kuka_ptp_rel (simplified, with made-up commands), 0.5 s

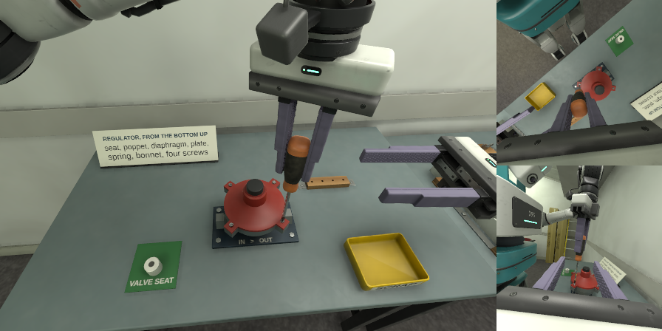R joints 5 66 -5 105 155 -74 96, 374 -201 240, 0 100 0, 100 0 0, 70. L joints 110 1 -81 84 -71 100 -118, 375 -69 254, 0 0 -100, 43 90 0, 29. Torso joints 369. Base. Head 0 46. Camera 151 0 489, 70 0 -72, 0 -100 0

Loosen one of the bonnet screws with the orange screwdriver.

R: PTP_REL {A1 0.12, A2 -0.04, A3 -0.09, A4 -0.08, A5 -0.03, A6 -0.03, A7 0.04}
L: PTP_REL {A1 -0.59, A2 0.13, A3 -0.21, A4 0.45, A5 -0.46, A6 -0.35, A7 -1.51}
L: GRIP(0.1)
